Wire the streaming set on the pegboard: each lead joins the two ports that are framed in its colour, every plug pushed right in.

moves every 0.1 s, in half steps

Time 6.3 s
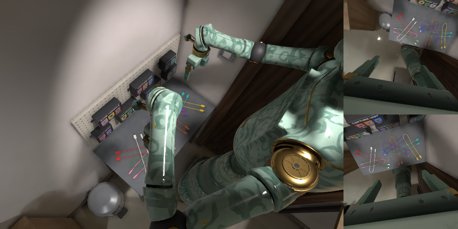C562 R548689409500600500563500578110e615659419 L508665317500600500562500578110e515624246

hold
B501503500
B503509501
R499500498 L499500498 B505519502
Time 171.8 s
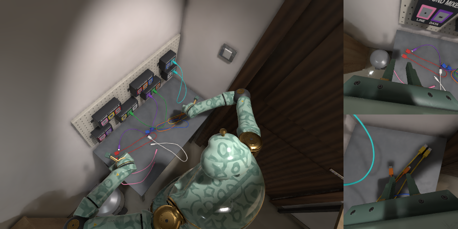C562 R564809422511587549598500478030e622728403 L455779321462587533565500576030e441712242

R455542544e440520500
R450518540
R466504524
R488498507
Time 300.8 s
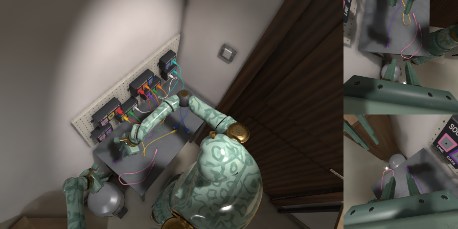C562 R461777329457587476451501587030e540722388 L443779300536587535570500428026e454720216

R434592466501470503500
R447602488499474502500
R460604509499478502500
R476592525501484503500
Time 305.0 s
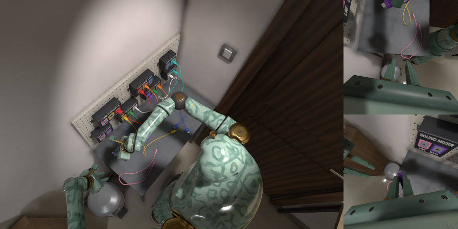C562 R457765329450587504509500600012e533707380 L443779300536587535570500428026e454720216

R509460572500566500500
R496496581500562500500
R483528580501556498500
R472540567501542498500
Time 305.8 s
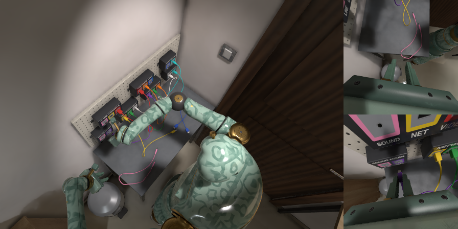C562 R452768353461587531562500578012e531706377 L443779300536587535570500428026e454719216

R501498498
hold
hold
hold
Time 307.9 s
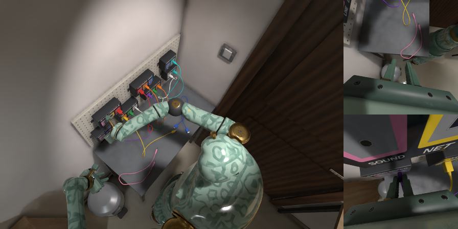C562 R445775359462587531562500578012e529713373 L444779300536587535570500428026e454720216

R493500508 L500500500
R489500510
R488500512
R488502512502500504500
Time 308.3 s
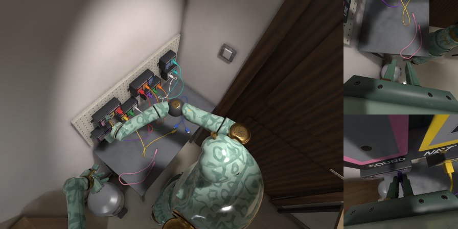C562 R444775359462587530562500578012e529713373 L444779300535587535570501428026e454719216

R487502511505500507500
R487502511507500509500
hold
R488500512499502502500
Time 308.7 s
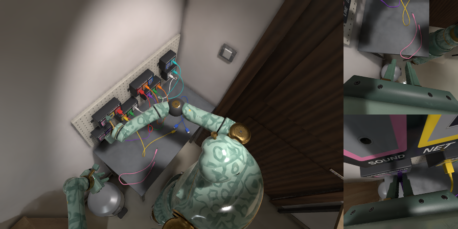C562 R444775359460586531562500578012e529713373 L444779300535587535570501428026e454720216

hold
hold
R487502511502500504500
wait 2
R494500506
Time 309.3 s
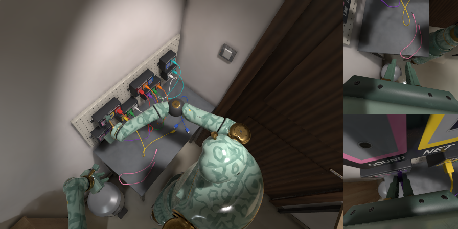C562 R444775359461587531562500578012e529713373 L444779300535587535570501428026e454719216

R499500502502500504511
hold
R504496498
R515476490500500500500
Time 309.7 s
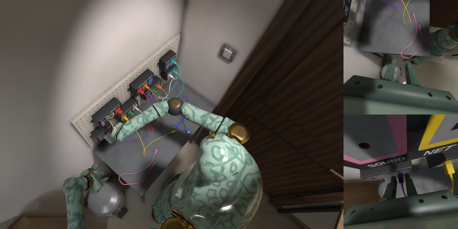C562 R444775359460586532562500578023e529713374 L443779300536587535570500428026e454720216

R527460481
R550458467500492500500e514454527
R571466454499480497500
R584480452499460497500
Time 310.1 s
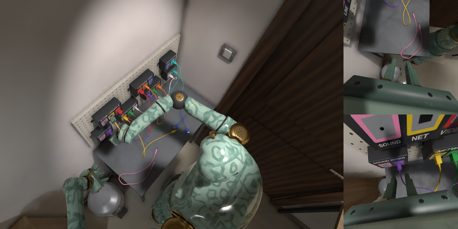C562 R454767352458586528556500583023e533705380 L443779300536587535570500428026e454720216

R584490456501440498506
R580498463501432498500
R577504467499430497500
R575508470499430497500
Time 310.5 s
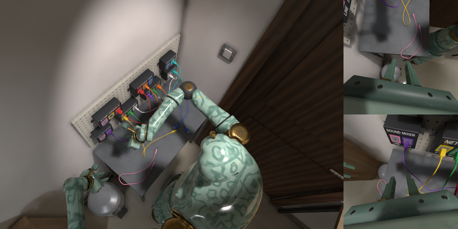C562 R469766345450586510518499598029e545705394 L443779300536587535570500428026e454720216

R571508474498430499500
R570510476498430499500
R568512479500430500500
R568514482500430500500
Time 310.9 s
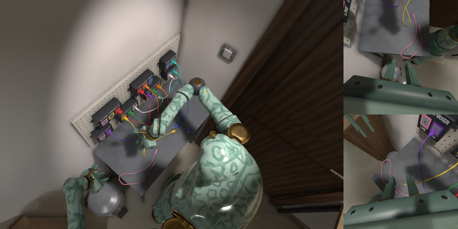C562 R486768339453586481460499592029e558711404 L443779300536587535570500428026e454720216

R567516484499430497500
R564516489499432497500
R565518492498430499500
R566518494500430500500
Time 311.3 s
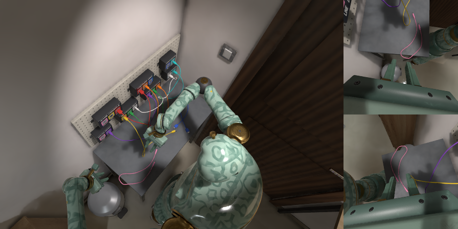C562 R501772336470587460420500559029e568716409 L443779300536587535570500428026e454720216

R566518499500432500500
R563520502501432498500
R562522504501430498500
R560524508498430499500
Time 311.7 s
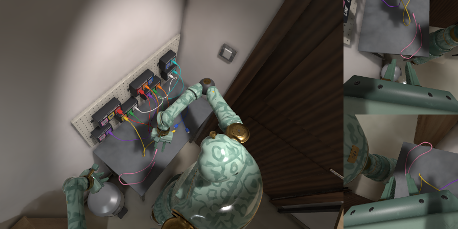C562 R515776337494587451401500511029e572720411 L443779300536587535570500428026e454720216

R559526514498432499500
R561528519501432498500
R560528521503430499500
R555530525500430500500
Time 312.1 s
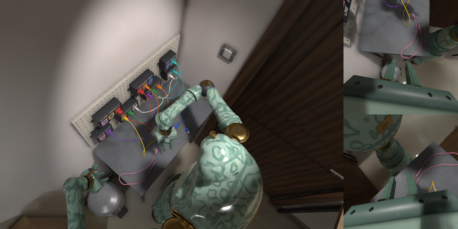C562 R528782340520587454409500460029e573723410 L443779300536587535570500428026e454720216

R552532530500432500500
R549532535502432501500
R546534541502432501500
R540536547501432498500
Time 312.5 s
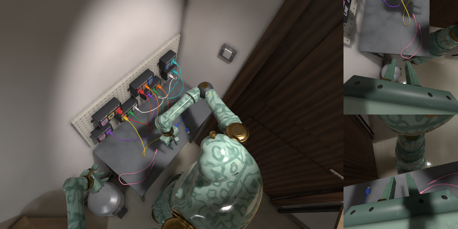C562 R539789348540587470441499419029e572726409 L443779300536587535570500428026e454720216

R535538551501432498500
R532542556500432500500
R525544564502432501500
R517546570502430501500
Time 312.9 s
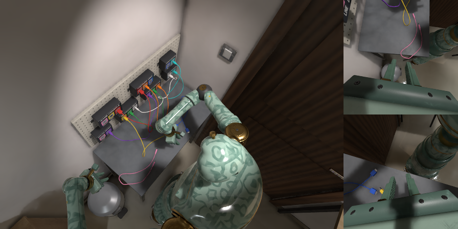C562 R546799361550587494489500401029e572731408 L443779300536587535570500428026e454720216

R506548573502432501500
R495552576502436501500
R482554575502446501500
R465544563502468501500
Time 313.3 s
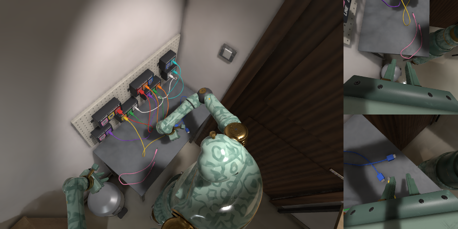C562 R545810377547586518537500407029e574738407 L443779300536587535570500428026e454720216

R456532548
R469518526501498503500
R489506507
hold
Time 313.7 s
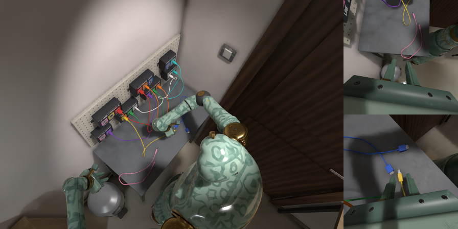C562 R539815384546586521542500409029e573741405 L443779300536587535570500428026e454720216

hold
hold
hold
hold
R498498499
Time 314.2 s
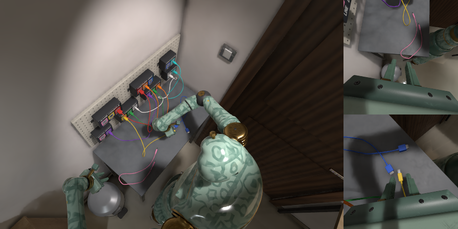C562 R539815384545587521541500409029e573741405 L443779300536587535570500428026e454720216

hold
hold
hold
R502516504500500500497
R503532506500498500500
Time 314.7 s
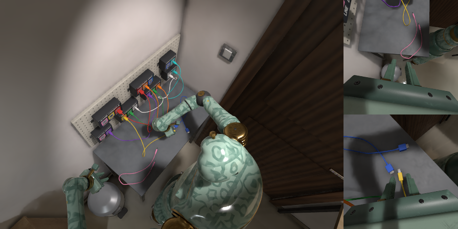C562 R539816384545587521541500409026e573741405 L443779300536587535570500428026e454720216

R504534505
R502528501
R500524500
R500518500
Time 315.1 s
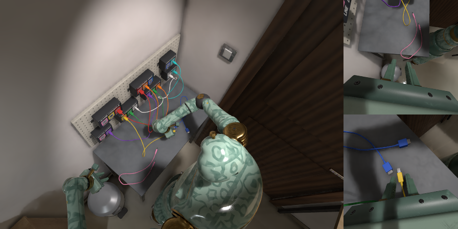C562 R539823385545587521542500409026e573746403 L443779300536587535570500428026e454720216

R500512500
R501506498
R501508498
R501508498500500500474
